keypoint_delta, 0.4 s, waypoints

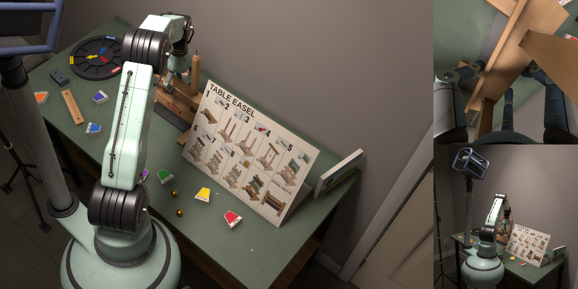R -133 1165 1095, -3 100 -3, 66 5 75, 63, tips 0 -48 147, 27 23 145, -27 23 144. Base. Camera 1304, 0 81 58, 100 0 0

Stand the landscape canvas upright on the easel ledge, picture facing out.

R500500500478499475521502524t500493500i522505501m479505501 B500500500
